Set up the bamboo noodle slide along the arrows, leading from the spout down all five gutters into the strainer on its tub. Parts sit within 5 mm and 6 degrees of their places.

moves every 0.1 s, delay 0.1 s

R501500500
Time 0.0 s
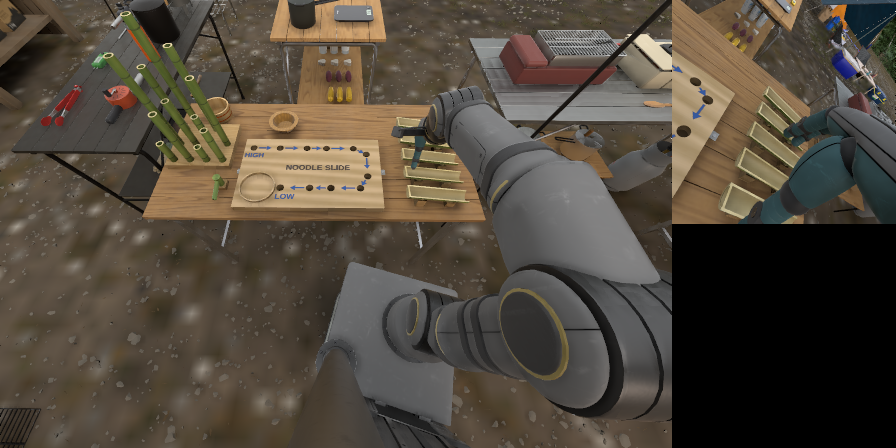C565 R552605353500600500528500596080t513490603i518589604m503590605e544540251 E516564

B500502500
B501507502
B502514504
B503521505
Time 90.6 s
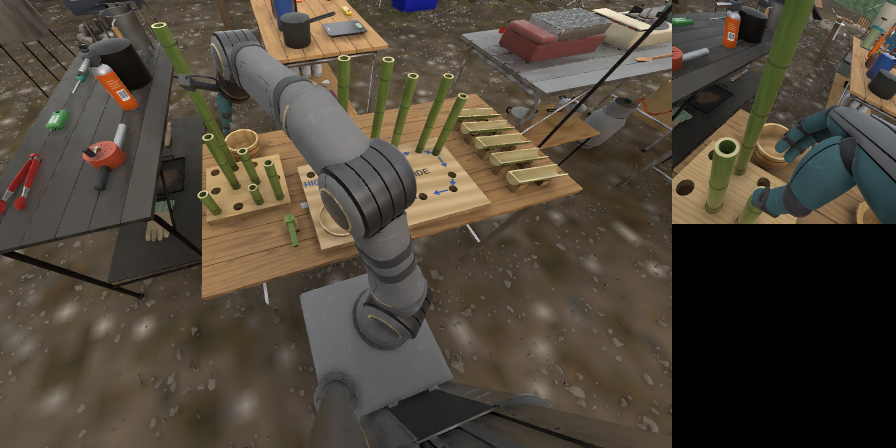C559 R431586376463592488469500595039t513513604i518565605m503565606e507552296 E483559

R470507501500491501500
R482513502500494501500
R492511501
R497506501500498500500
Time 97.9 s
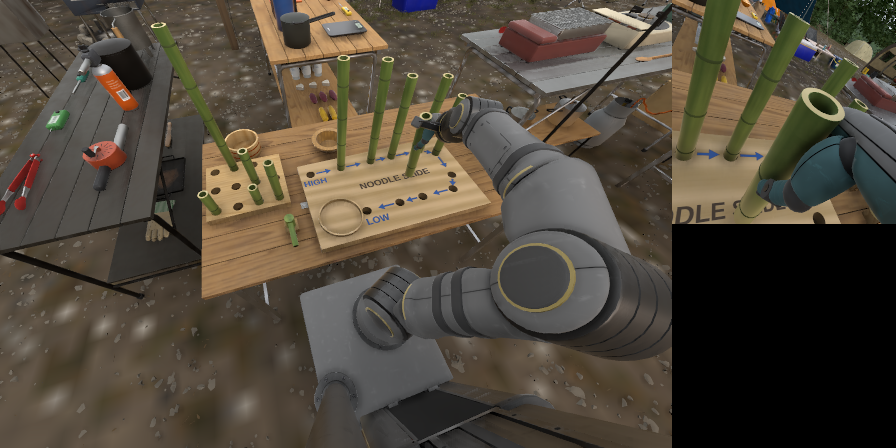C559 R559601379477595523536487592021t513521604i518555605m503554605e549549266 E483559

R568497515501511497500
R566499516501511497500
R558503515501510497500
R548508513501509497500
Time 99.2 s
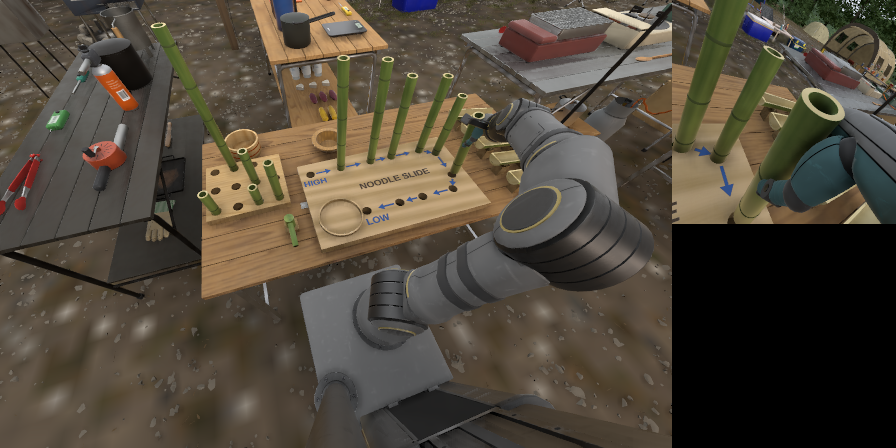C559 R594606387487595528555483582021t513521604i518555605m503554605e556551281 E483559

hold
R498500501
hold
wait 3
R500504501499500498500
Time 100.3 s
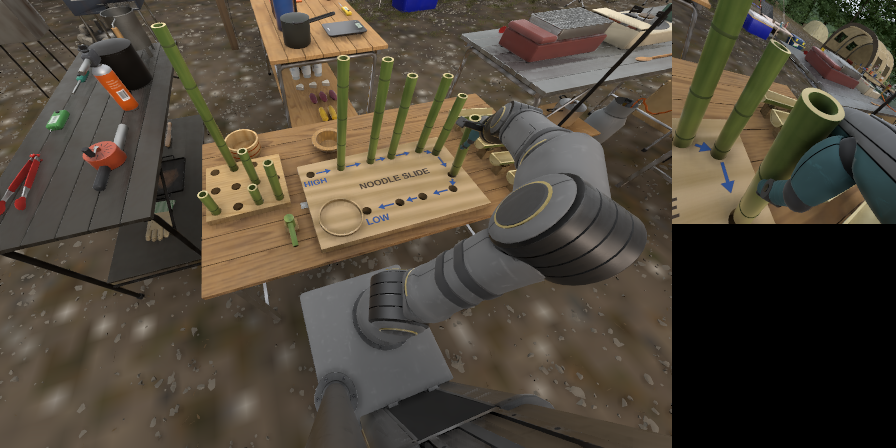C559 R593609387490596527555483582021t513521604i518555605m503554605e555551282 E483559

R501502501497500508500
R502502501
R502503501499500505500t502516496i498489497
R506502502499500505500
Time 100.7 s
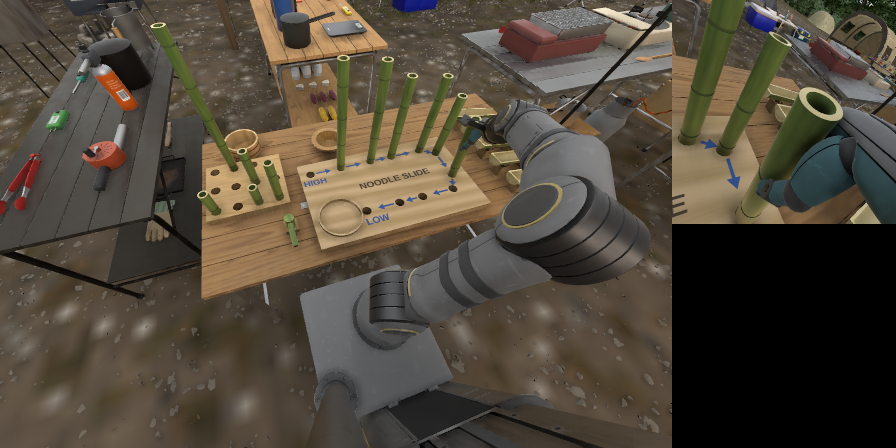C559 R593610387483596524556489582021t513521604i518555605m503554605e558552283 E483559

R511501504498500508500
R515502505497500510500
R515505505497500510500
R511509504497500507500
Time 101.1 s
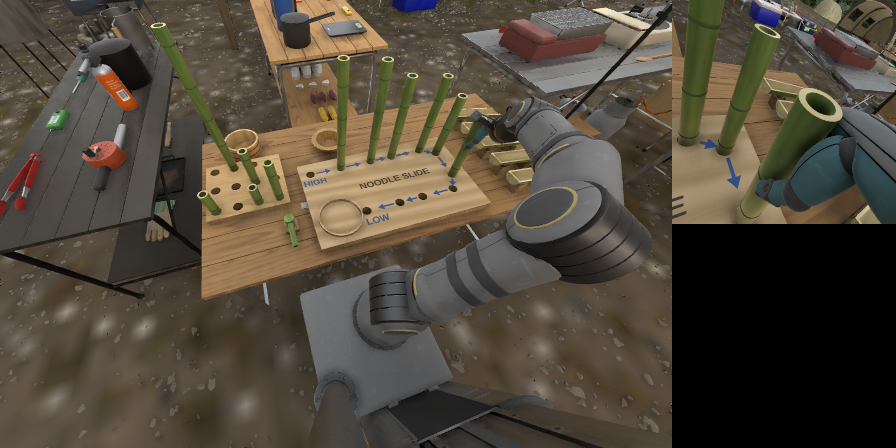C559 R597611388475594522557496582021t514521604i517555605m503554605e563555284 E483559

R506512502
R502511501
R500509501
R499505501
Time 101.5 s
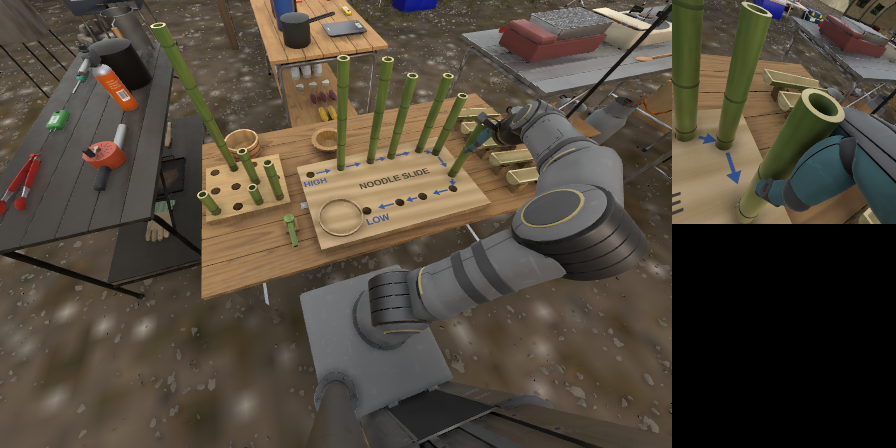C559 R599614389470593520557500582021t514521604i517555605m503554605e568559286 E483559

hold
hold
Rt500517495i500490497m501495499
hold
hold
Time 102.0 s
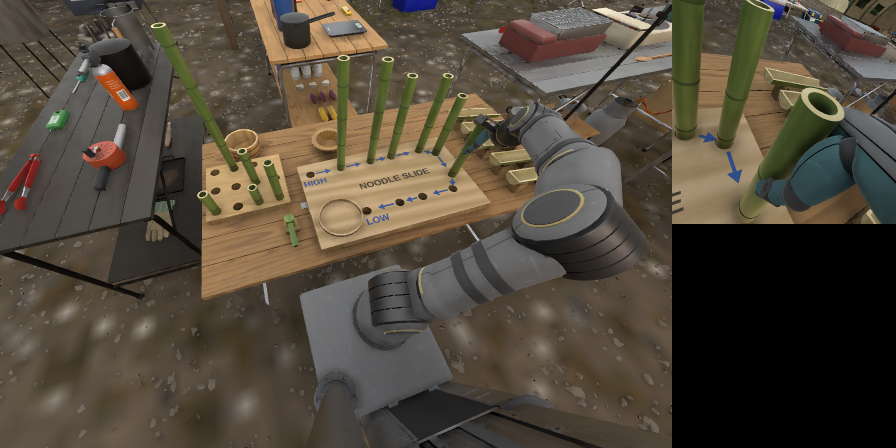C559 R599615389471593521557500582021t514521604i517555605m503554605e568559286 E483559

Rt500509498i500495499m500497499
Rt501500500i499500500m499500500
Rt500499500i500501500m500501500
Rt500499500i500502500m500502500
Rt500498500i500502500m500502500
Rt500497500i500503500m500503500
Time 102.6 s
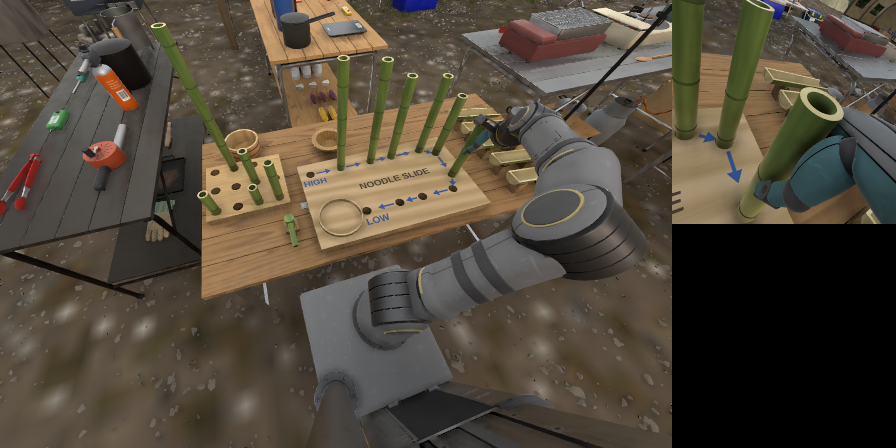C559 R599615389471593520557500582025t514519605i517557605m504556606e568559286 E483559

Rt499492500i500508500m500510500
Rt499495500
Ri501505500m500506499
hold
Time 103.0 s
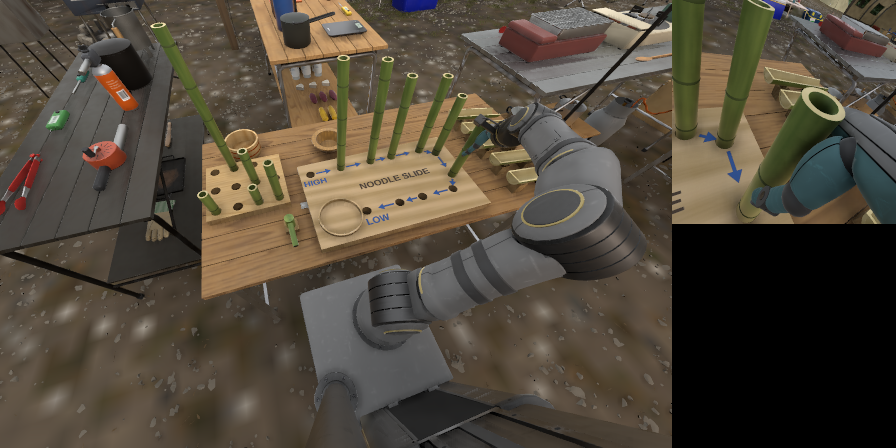C559 R599615389471593520557500582038t513513605i517564605m504564606e568559286 E483559

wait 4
R501490499
R502480498
R502468499
R500462501
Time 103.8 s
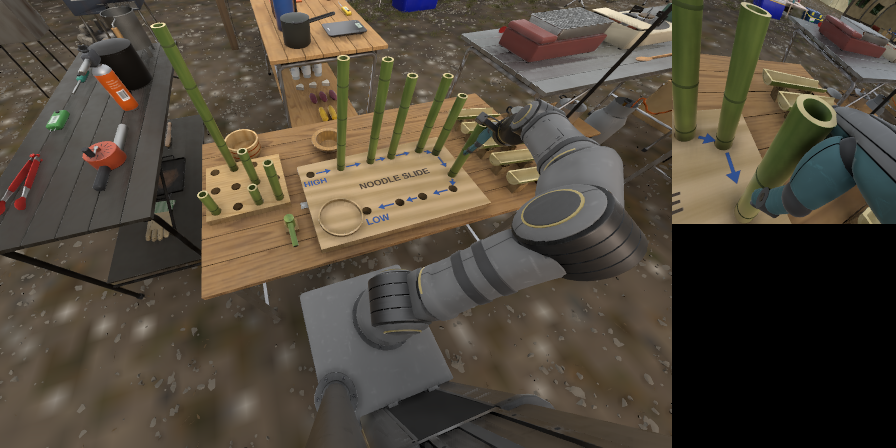C559 R599613389471593520557500582040t513513605i518565605m503565605e568558285 E483559

R494465505500499500500
R486472510500497500500
R473480515499495499500
R461485517498493498500
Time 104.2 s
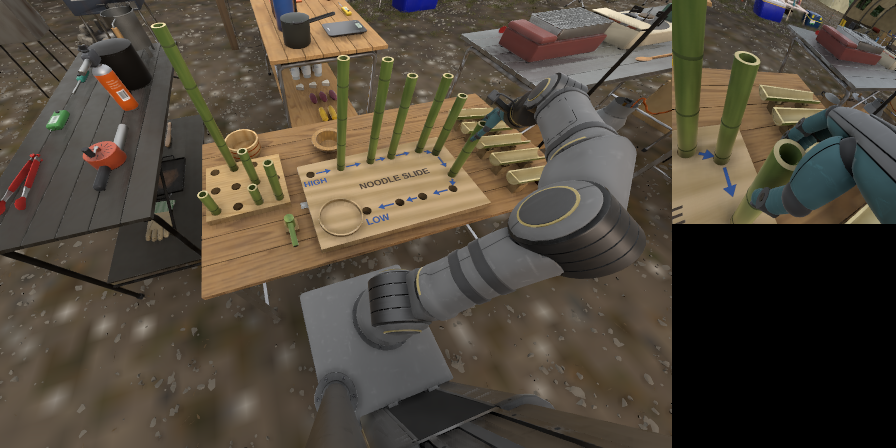C559 R598601390470593520556500583040t513513605i518565605m503565605e566557286 E483559

R448492514498491497500
R439498509498489496500
R433504502498488496500
R431507495498487495500
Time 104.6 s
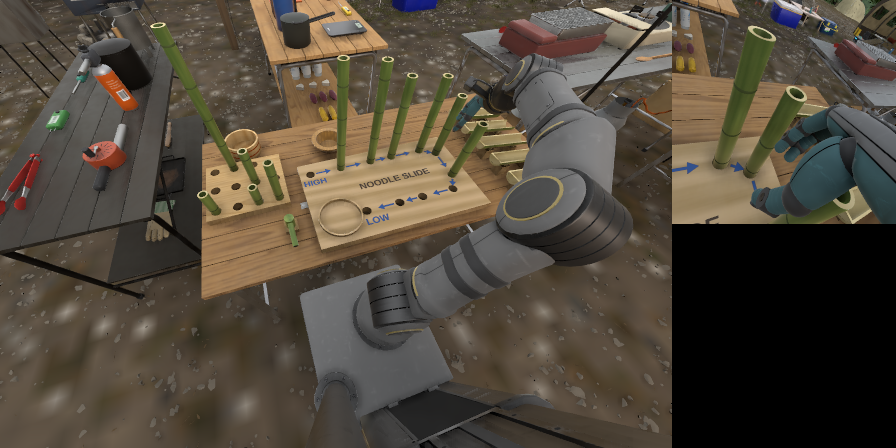C559 R582598394472595515548500588040t513513605i518565605m503565605e561554288 E483559

R431508490498487495500
R431508487498487495500
R431507486498488496500
R431506485498488496500
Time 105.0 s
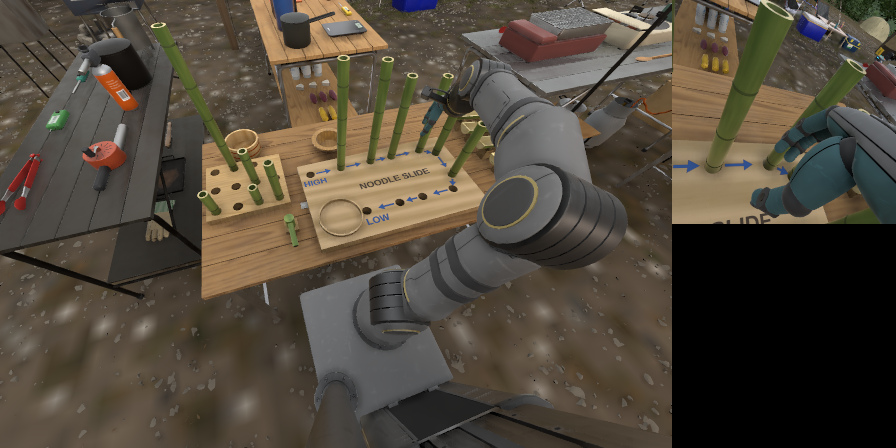C559 R559600391476597510534499594040t513513605i518565605m503565605e551549284 E483559

R432504484498488496500
R431502483498488496500
R431500482498488496500
R431500481499488496500
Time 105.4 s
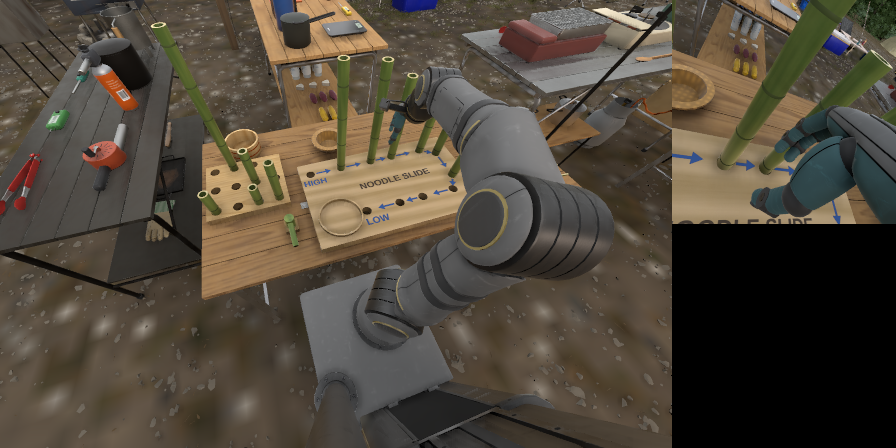C559 R536602386480598505521500598040t513513605i518565605m503565605e543547280 E483559

R431500480499487495500
R431499480500487495500
R431497480500488495500
R432496481500488496500
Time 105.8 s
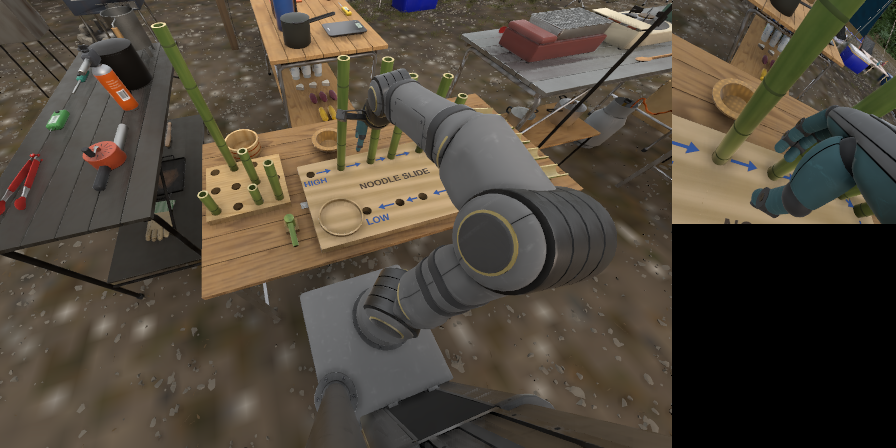C559 R516602380485599501508500600040t513513605i518565605m503565605e541546277 E483559

R432493483500488496500
R432490485500489496500
R431488486500489496500
R432487486500489496500
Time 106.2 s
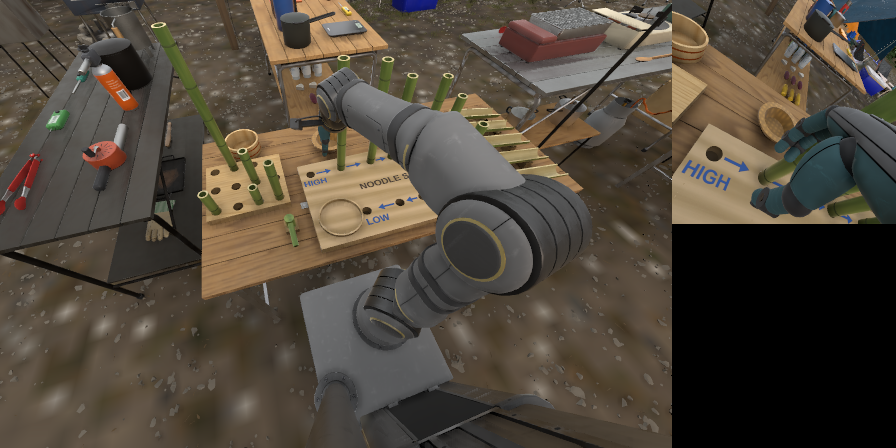C559 R490600373491600500493499600040t513513605i518565605m503565605e537545279 E483559

R434489486500489496500
R437491487500490497500
R445497489501490497500
R456504491501491497500
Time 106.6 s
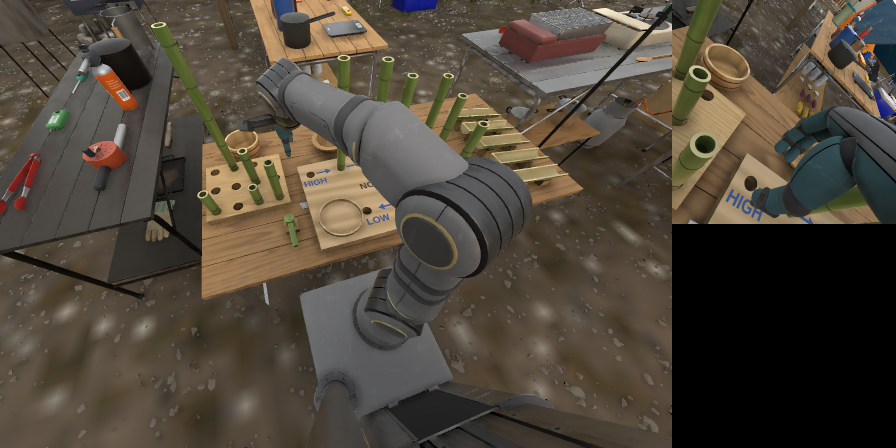C559 R467596368496600499481500598040t513513605i518565605m503565605e527545283 E483559

R471511494501492498500
R483516497500495498500
R493513499500497499500
hold
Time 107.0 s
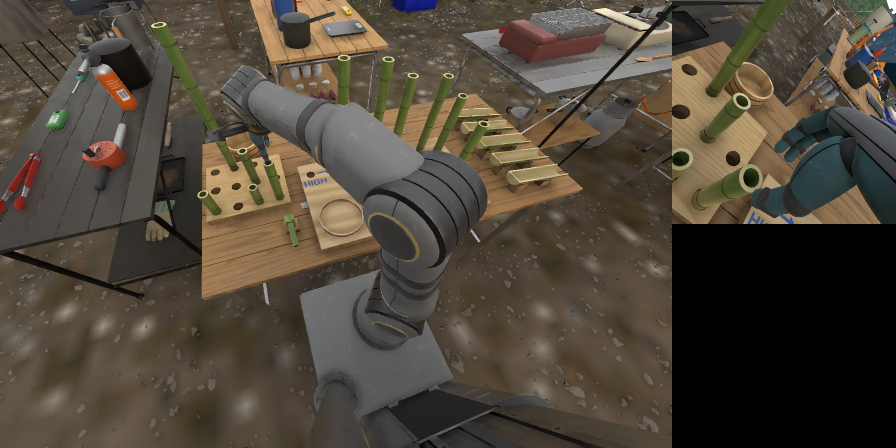C559 R455598365500600500471500596040t513513605i518565605m504565605e520546285 E483559

hold
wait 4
R501499501
hold
hold
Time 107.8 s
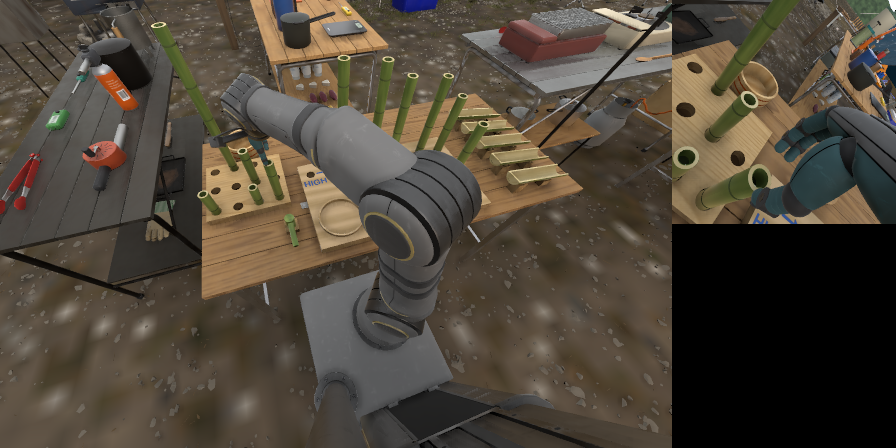C559 R455600365500600500470500596040t513513605i518565605m503565605e520546285 E483559

R502510501
R502521501
R502531501
R501535501
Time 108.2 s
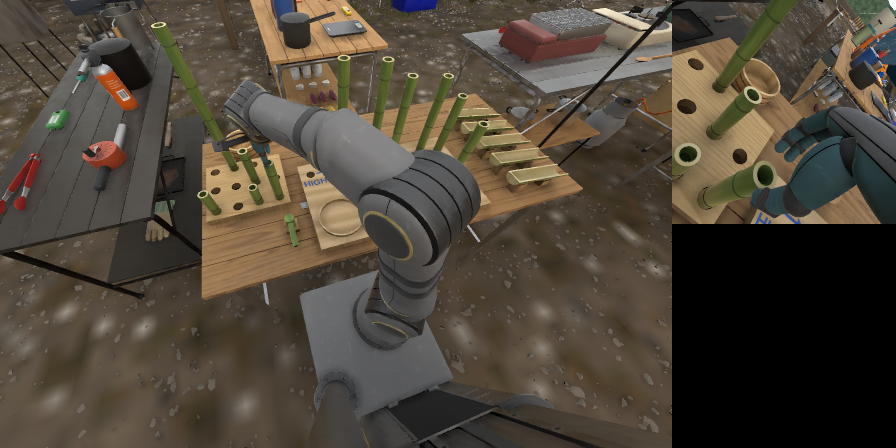C559 R455604365500600500470500596040t513513605i518565605m503565605e520546285 E483559

R501532501
R501524501
R501514500
hold
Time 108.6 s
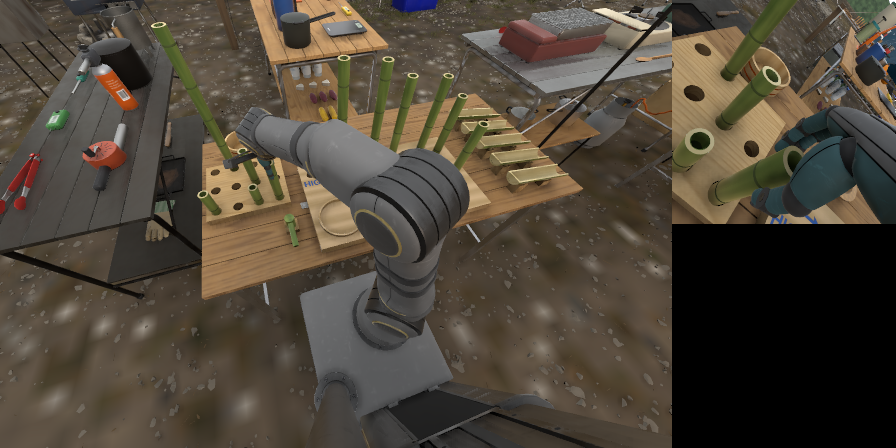C559 R455614366500600500470500596040t513513605i518565605m503565605e518547286 E483559

hold
Rt499504500i500497500m500498500
Rt499506500i500495500m500495500
Ri500495500
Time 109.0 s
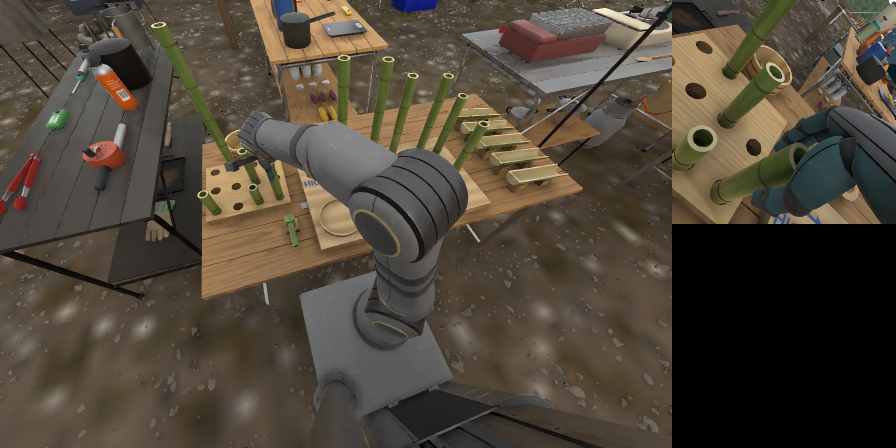C559 R455615365500600500470500596037t513514605i518564605m504564605e517547286 E483559

Rt500505500i500494500m500496500
Rt500505500i500494500m500496500
Rt500505500i500494500m500496500
Rt500505500i500494500m500496500
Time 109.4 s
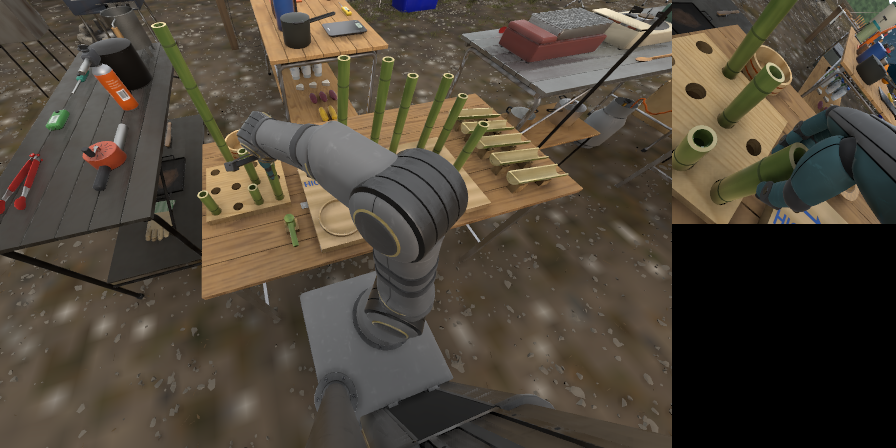C559 R455615365500600500470500596026t513519605i518558606m504559605e517547286 E483559

Rt500499500i500499500m500496501
R501500501m500495500
Rt501506499i500495499m500500499
Rt501514497i499491498m500499499
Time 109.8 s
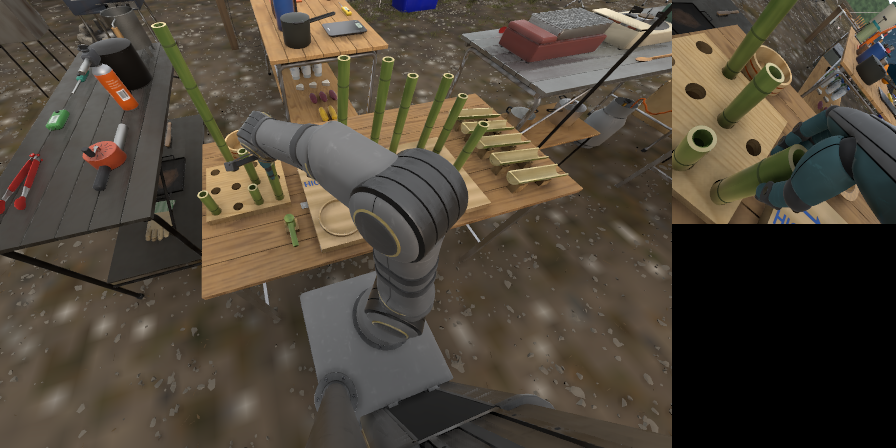C559 R455615365500600500470500596024t512518605i518556606m504555606e517547286 E483559

Rt501517496i499490497m500499499
Rt501514496m500497499
Ri500490497
Rt502514497i500489497
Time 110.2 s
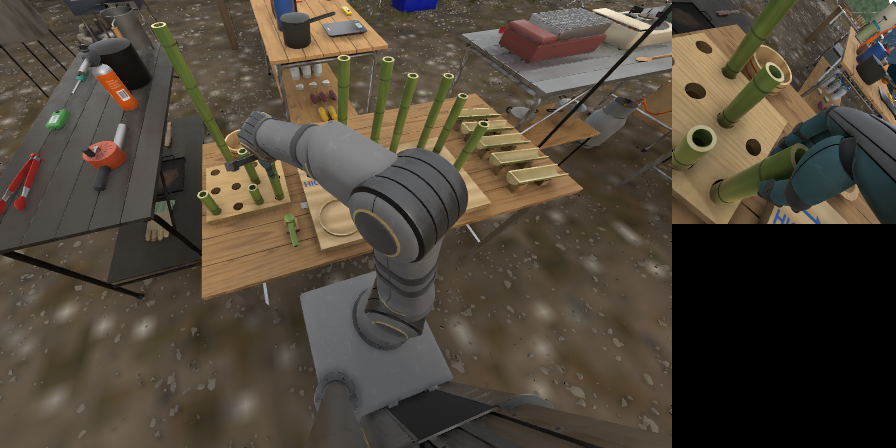C559 R455615366500600500470500596021t512522604i518555606m503556605e517547286 E483559

Rm500496499
hold
Rt502515496
Rt503515496
R500495501i499488496
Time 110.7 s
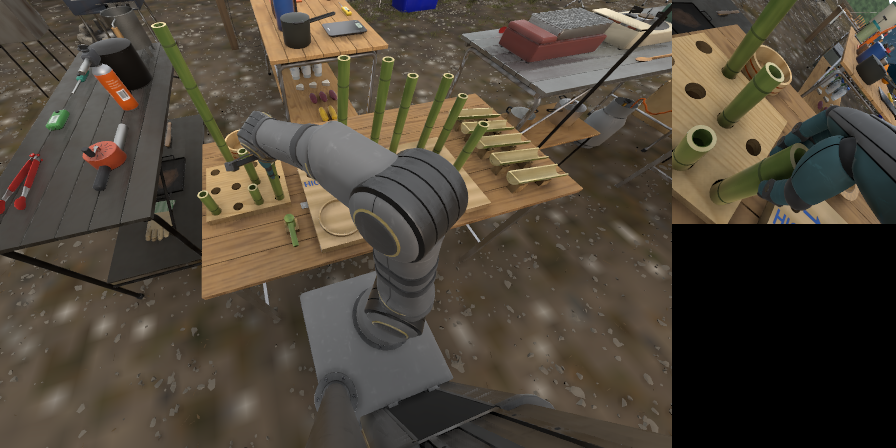C559 R455615366500600500470500596021t512522605i519555606m503556605e517547286 E483559

R500486501t503516495m500496498
R501476501500501501500
R504470500501502500500
R510469500501506500500t502517495i498487496
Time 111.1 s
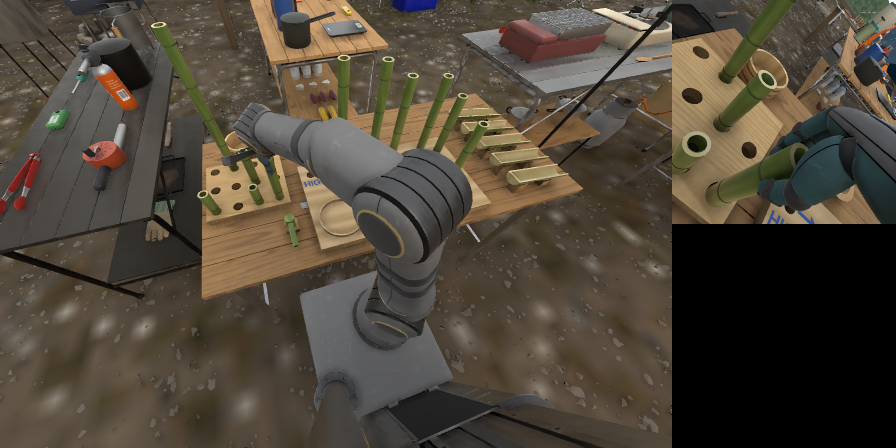C559 R455610366500600500471500596020t512522604i519555606m503555605e518547286 E483559

R519472501501510500500t502518495m501496499
R533478502502515501500
R549484502503519500500
R562489502503521500500e537498488
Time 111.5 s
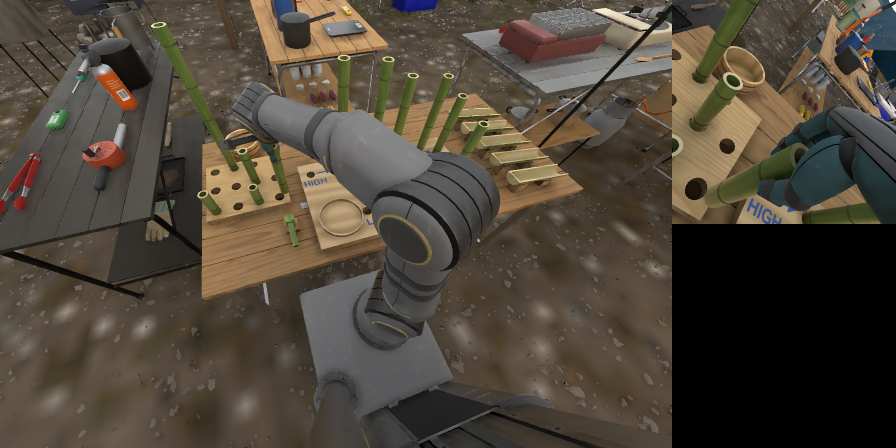C559 R463602366499600502483498599021t512522604i517555606m503556605e523546284 E483559

R569493502503521500500
R571497503503521500500
R572499503503521499500
R572500503502521499500
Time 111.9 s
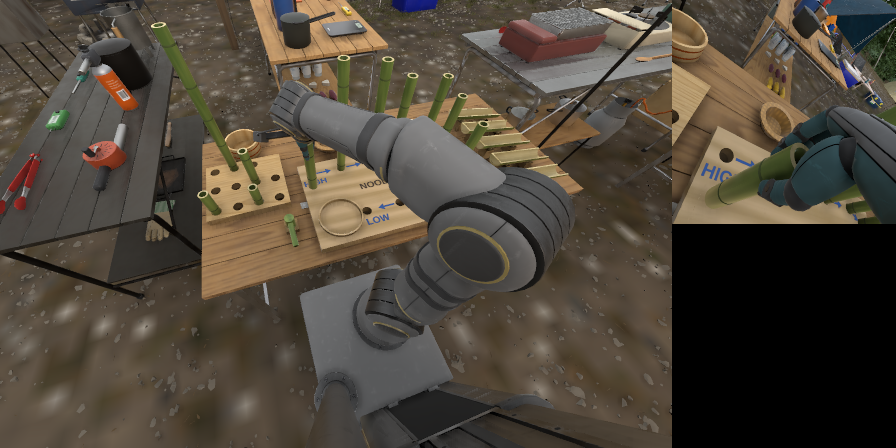C559 R485599367500600506508494600021t512522604i517555606m504556605e536545279 E483559

R572499503502521498500
R572499503502521498500e523506484
R572499503503521498500e520506485
R572499503503520498500
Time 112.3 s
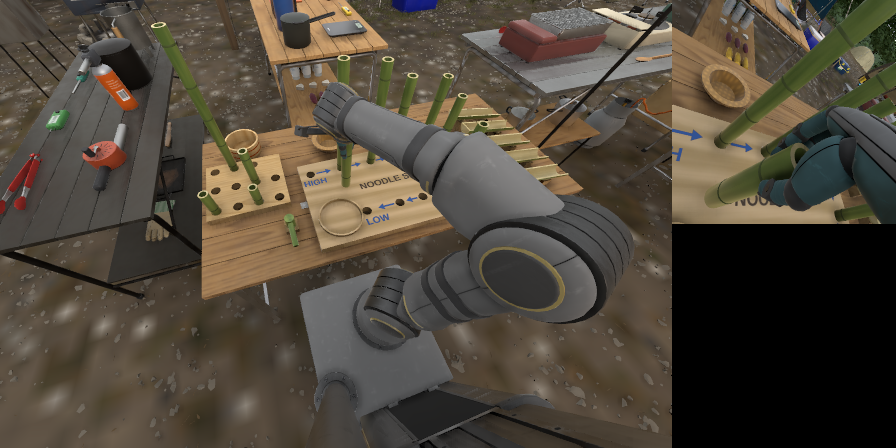C559 R510599368503600508532491594021t512522604i517555606m504556605e545547274 E483559

R571499503503520498500
R571498504502520498500
R571499504502521498500
R571498504502521498500e499500495
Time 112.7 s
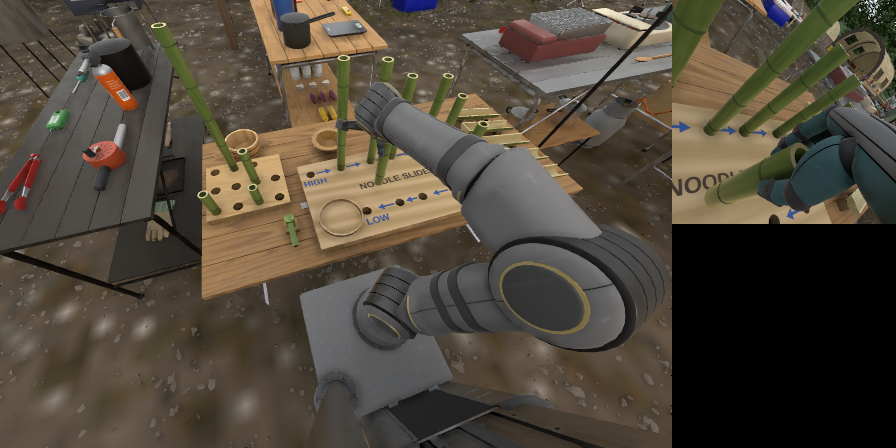C559 R534599369507599510553488584021t512522604i517555606m504556605e549549269 E483559

R571498504502521497500e497499499
R571498504502520497500
R571499505502521497500
R571500505502521497500
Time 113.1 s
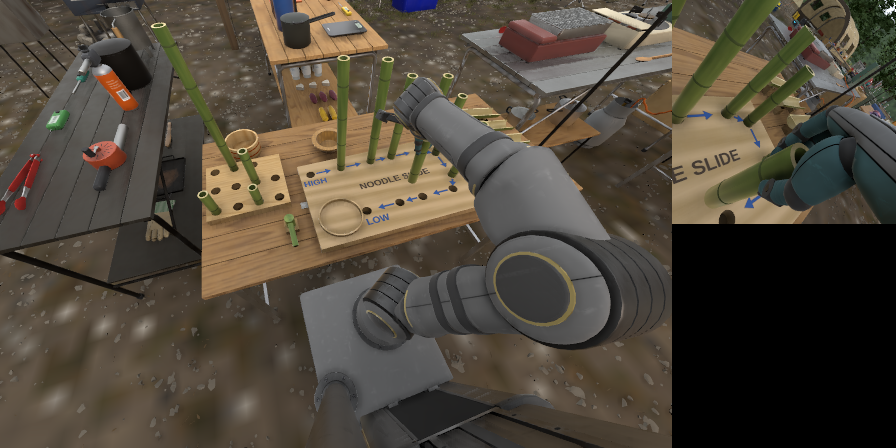C559 R555598370511599511569485571021t512522604i517555606m504556605e548549268 E483559

R570502505502522497500
R564506505501521497500
R553511504501520497500
R538515504501516497500
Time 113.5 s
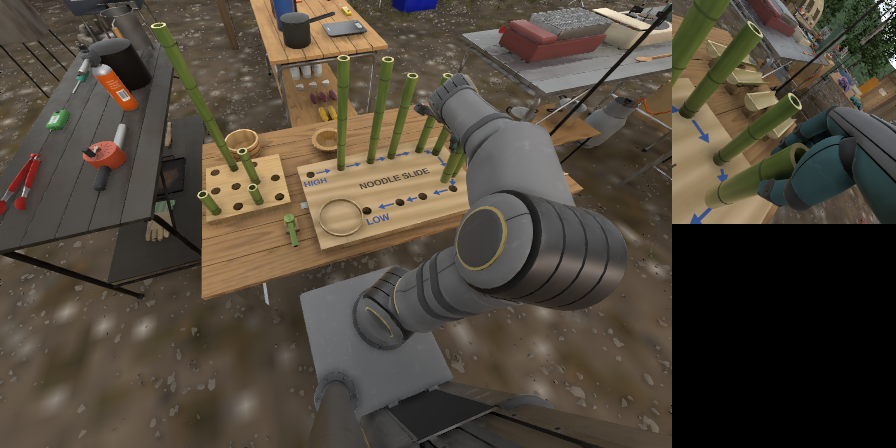C559 R582600372517598508586481548021t512522604i517555606m504556605e541546275 E483559

R524518503501512497500
R512516502501507498500
R505510501
hold
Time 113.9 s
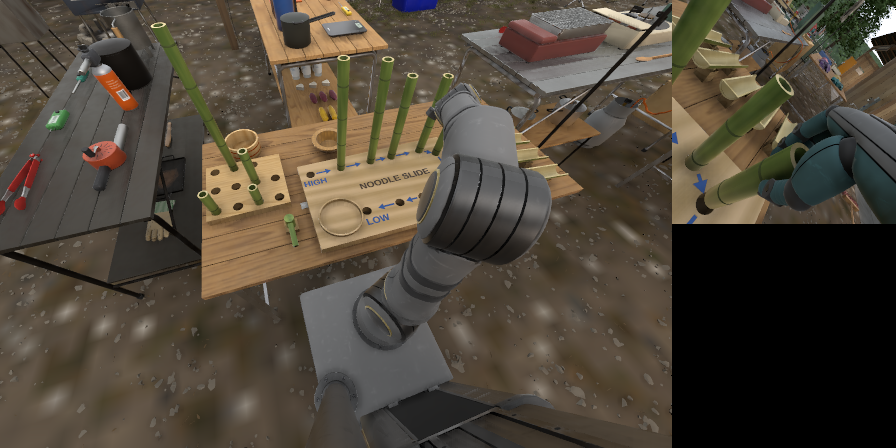C559 R590605372520598507591479536021t512522604i517555606m504556605e533546285 E483559

hold
hold
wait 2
R499500500
hold
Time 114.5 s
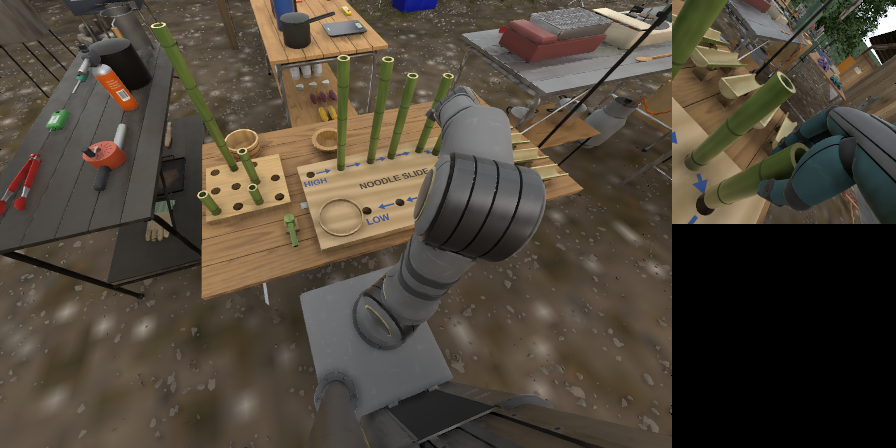C559 R590606372520598507591478536021t512522604i517555606m504556605e532546285 E483559

R499500501
hold
hold
hold
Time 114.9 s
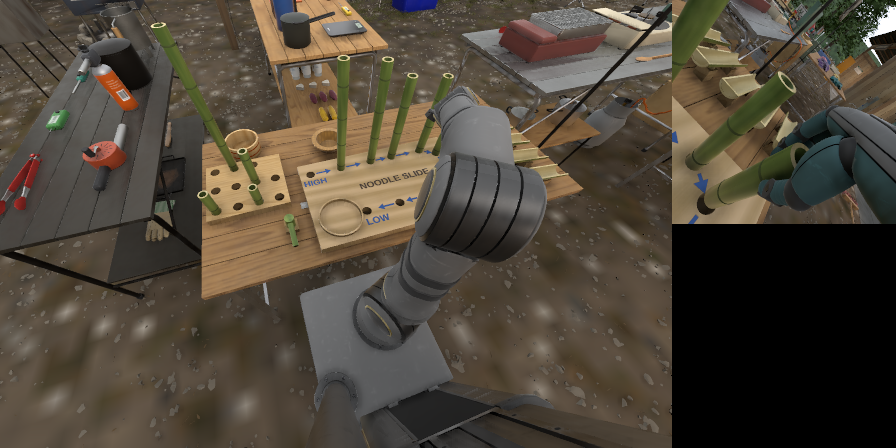C559 R590606372520598507591478536021t512522604i517555606m504556605e532546285 E483559

R499504500500501498500
R499508500500501497500
R498509500
R499508500
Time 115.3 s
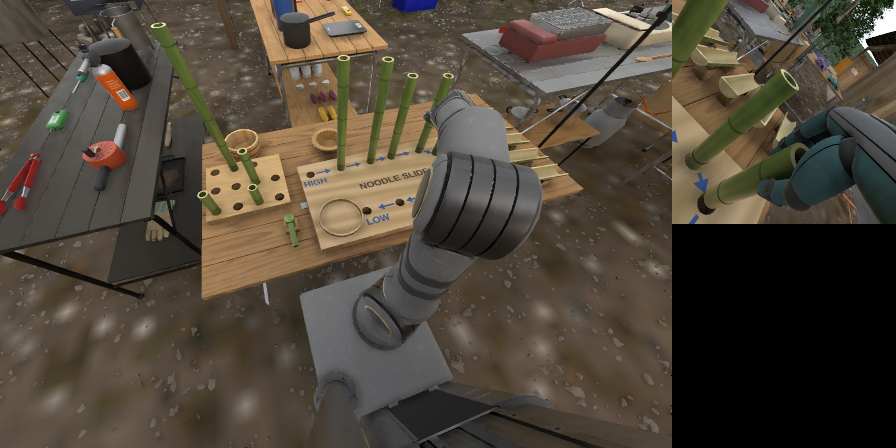C559 R590607372523597507591476535021t512522604i517555606m504556605e532546286 E483559

R501504500499500504500
R502502500498500507500
R502501501498500507500
R502502501498500505500
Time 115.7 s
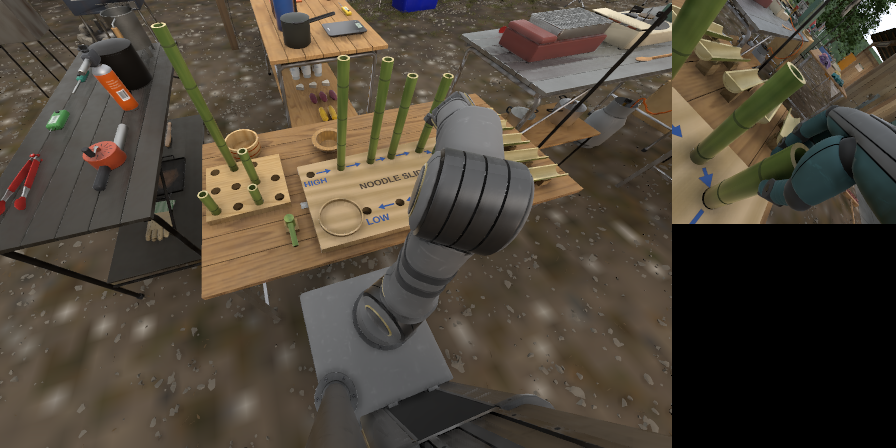C559 R590609372520598506591480535021t512522604i517555606m504556605e531546287 E483559

R506502502498500506500
R512502504497500508500
R515502505497500510500
R516503506497500510500e493507527
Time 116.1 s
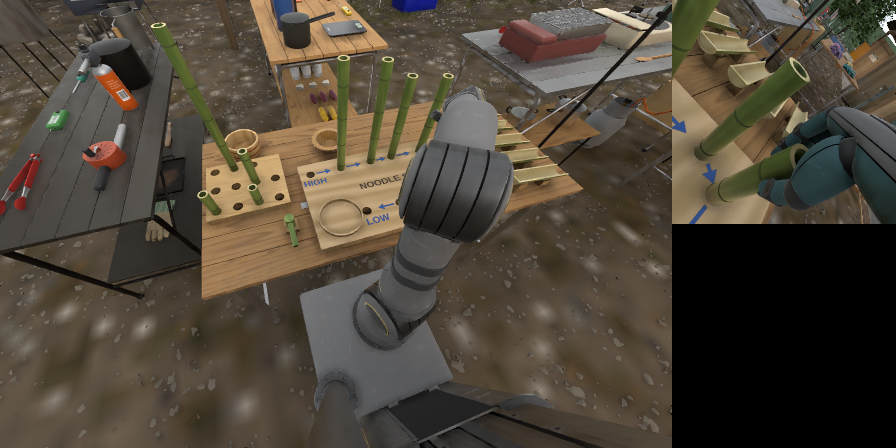C559 R592610373511599503593489536021t512522604i517555606m504556605e529546291 E483559

R511507505498499507500t503517496m500495498e495506521
R506511503
R502512501
R501509500
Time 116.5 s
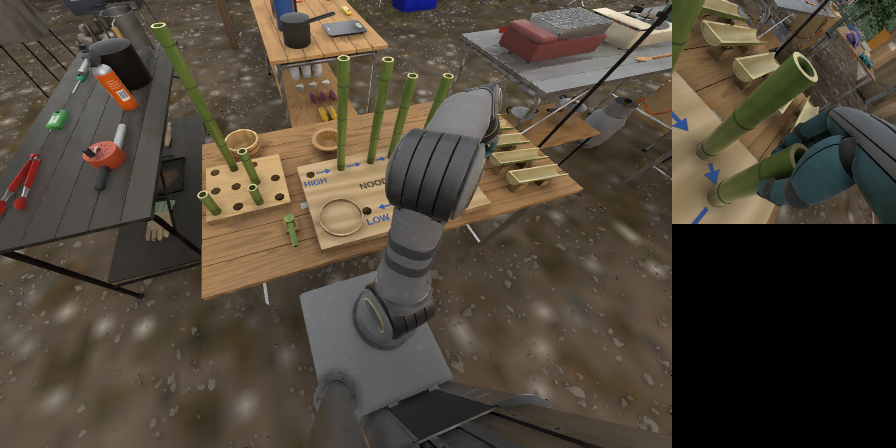C559 R595612374503600500593497536021t512522605i517555606m503555605e527549298 E483559

R500505500
hold
R500501501
R500500501
hold
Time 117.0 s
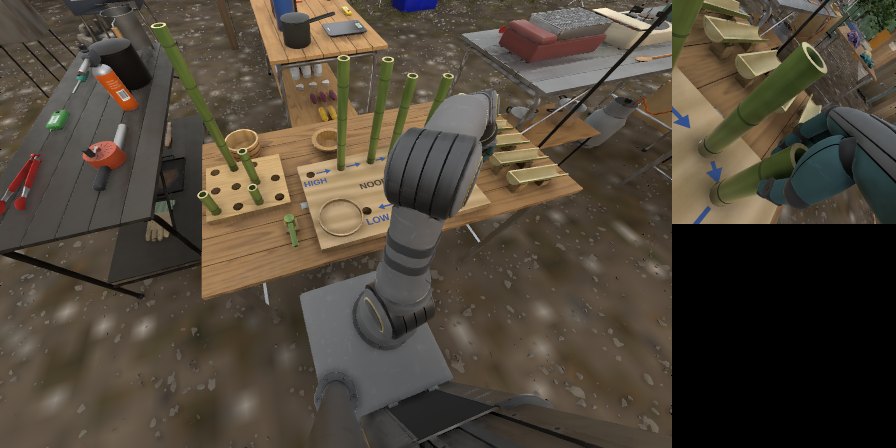C559 R595614374503600501593497537021t512522605i517555606m503555605e527549299 E483559

hold
Rt501509498i500493498m500498499
Rt500501500i500499500m500499500
Rt500499500i500501500m500501500
Rt500499500i500502500m500502500
Rt500498500i500502500m500503500
Rt500498500i500503500m500503500
Rt501493499i500509499m500508500
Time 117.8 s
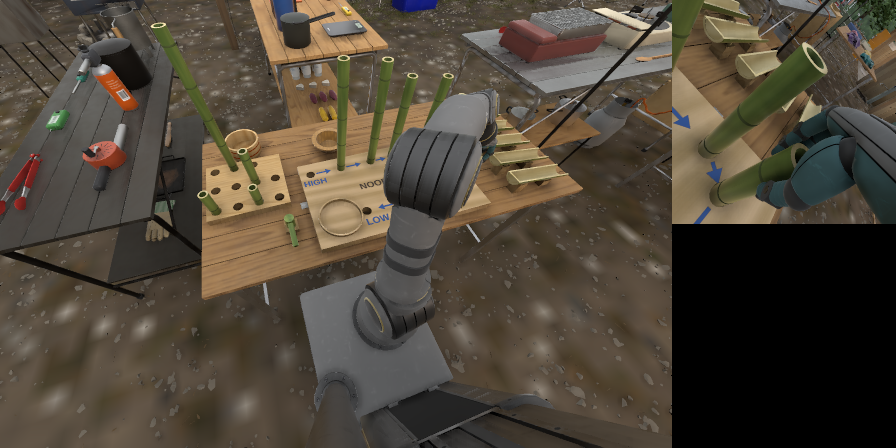C559 R595614374503600501593497537026t512519605i518558606m503558605e527549299 E483559

hold
hold
Rt500498500i500502500
hold
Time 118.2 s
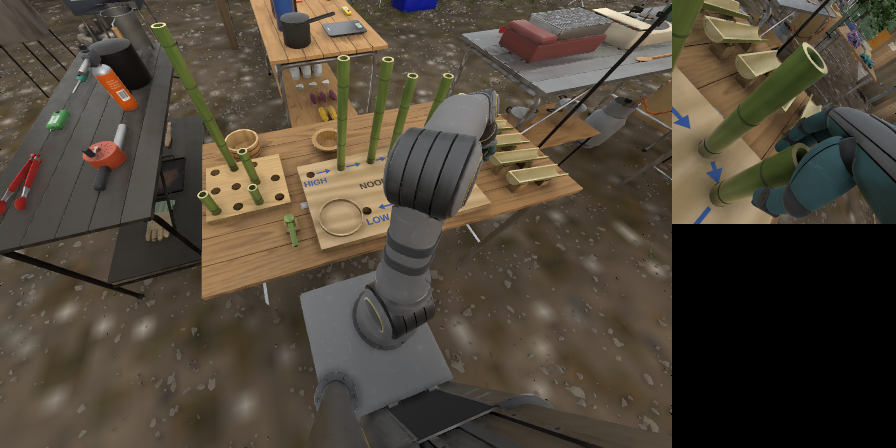C559 R595614374503600501593497537040t513513604i518566605m503566605e527549299 E483559

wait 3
R500490500
R500480500
R498468500500499500500
R496463500500497500500
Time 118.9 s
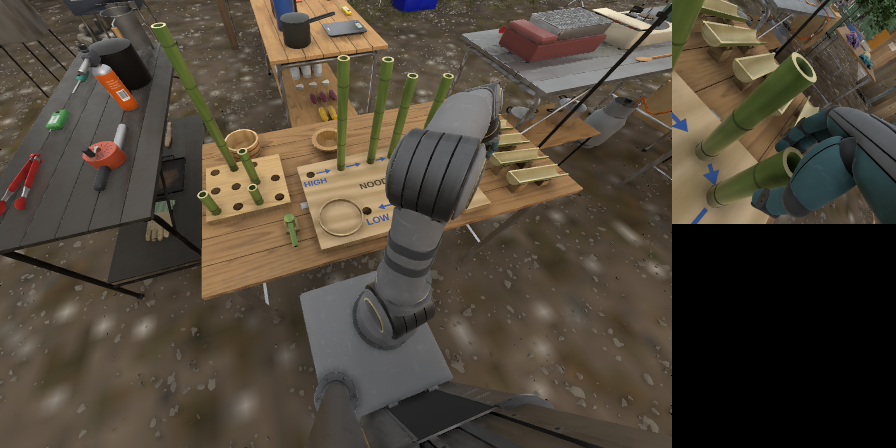C559 R595610374503600501593497537041t513513604i518566605m503566605e527548298 E483559

R488465500500494501500
R479471500500490501500
R464479500500487500500
R452486500500485500500
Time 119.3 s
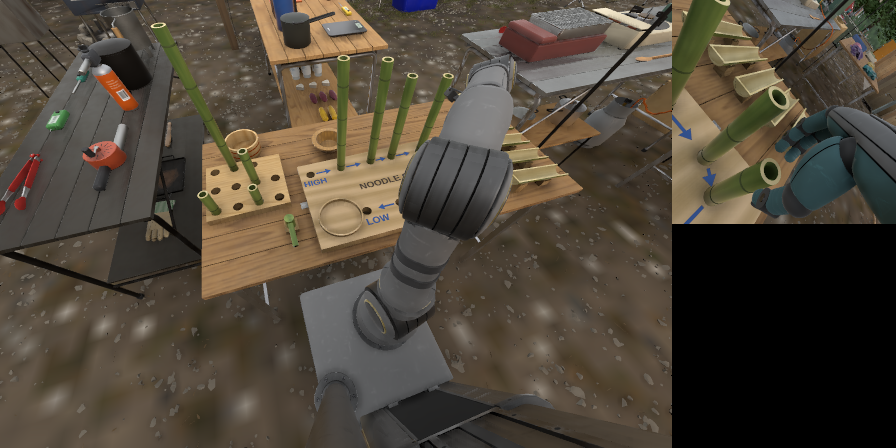C559 R591599374502600501590498544041t513513604i518566605m503566605e530547292 E483559

R441492499500483500500
R435496499500482501500
R432498499499482501500
R431500500499483501500
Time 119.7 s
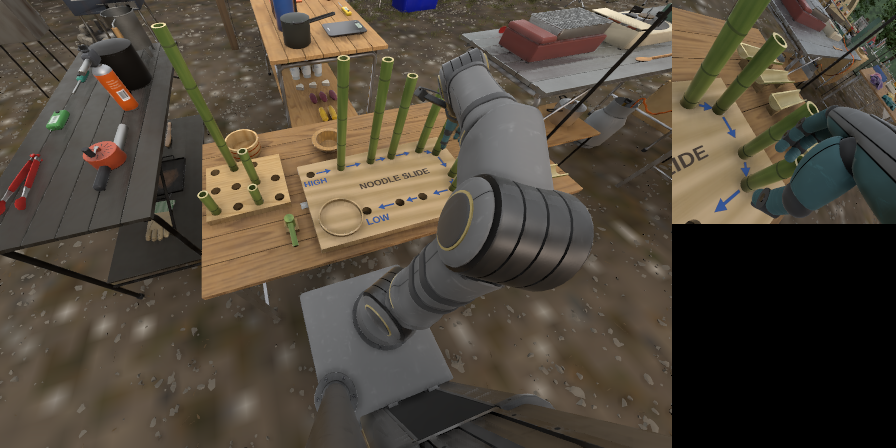C559 R571596373502600502579497561041t513513604i518566605m503566605e537546279 E483559

R431501500499484500500
R431501501500484501500
R431501501500483501500
R431501502500483501500
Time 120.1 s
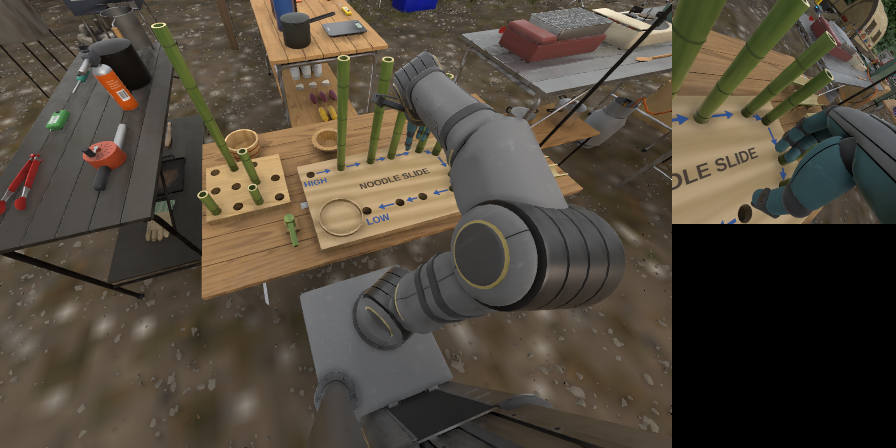C559 R547597373502600502566498575041t513513604i518566605m503566605e540546274 E483559

R431501502499483500500
R432501503499484500500
R432501503499484501500
R431501504500484501500
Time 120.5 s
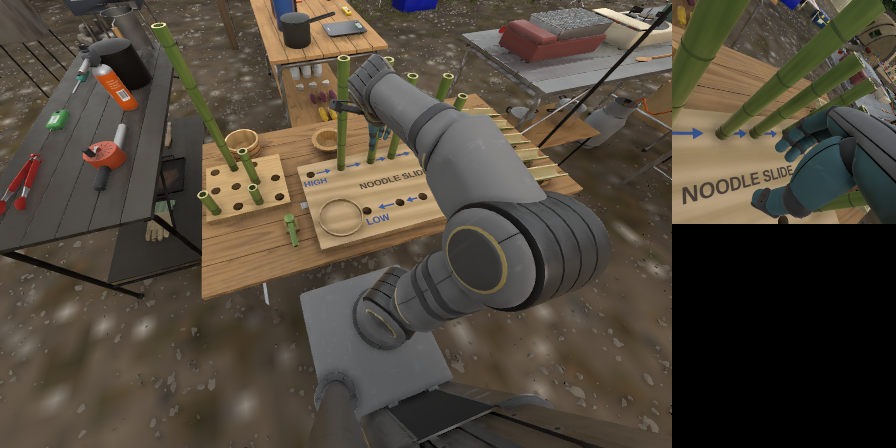C559 R524597374502600501550498586041t513513604i518566605m503566605e538546275 E483559

R431500504500484501500
R431500504500484501500
R432499504500483501500
R432499505500483501500
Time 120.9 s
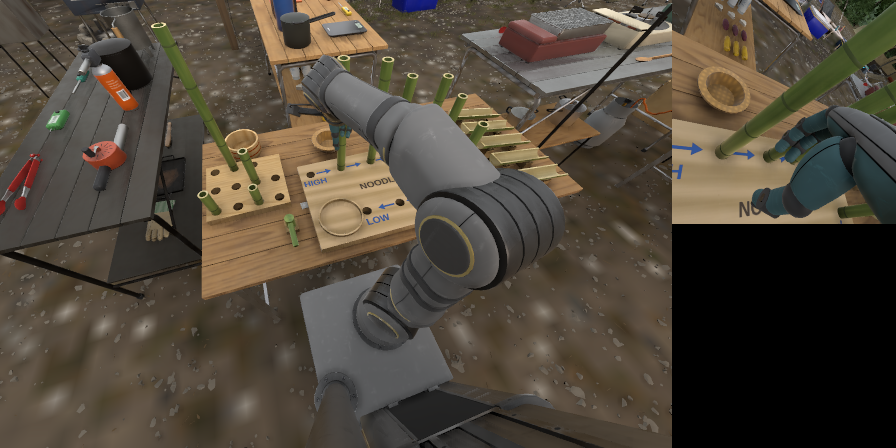C559 R500597375501600501533498594041t513513604i518566605m503566605e532545279 E483559

R432499506500483501500
R431499506499484501500
R431499506499484500500
R432499507500483500500
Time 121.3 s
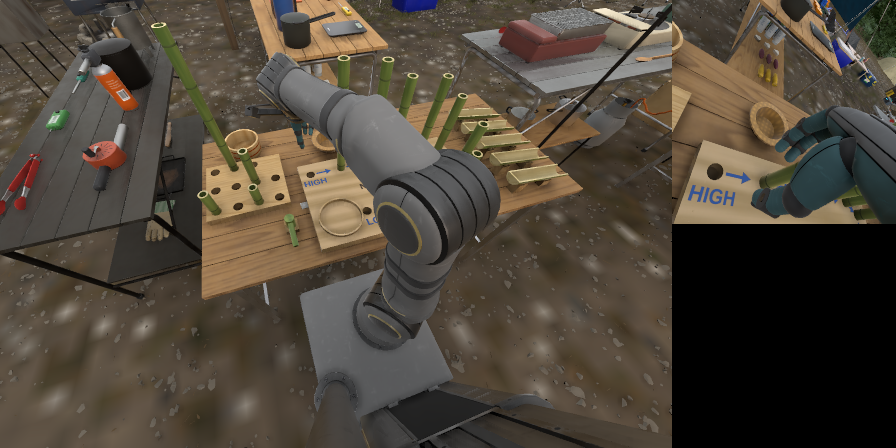C559 R480597376500600501517499599041t513513604i518566605m503566605e523546285 E483559

R432499507500483501500e463512518
R433499507500483501500
R434501507500482501500
R437504507500482501500
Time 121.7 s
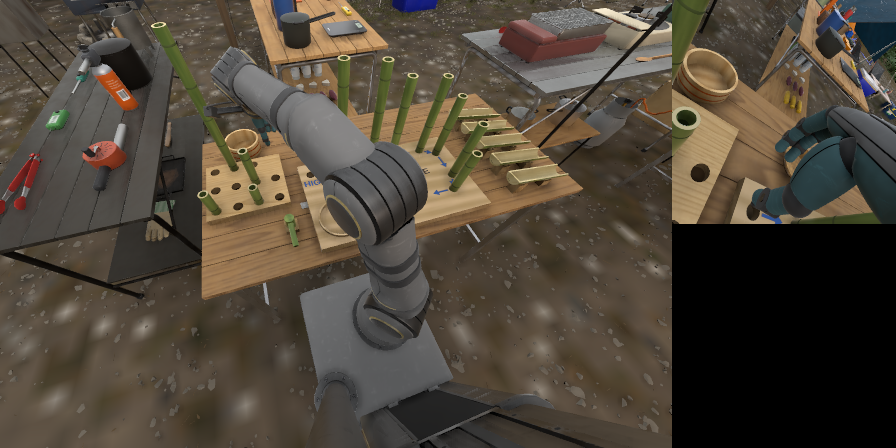C559 R454596379500600500495500600041t513513604i518566605m503566605e511550292 E483559

R447509506500483501500
R458514505500485501500
R473518504500489501500
R484519503500493501500
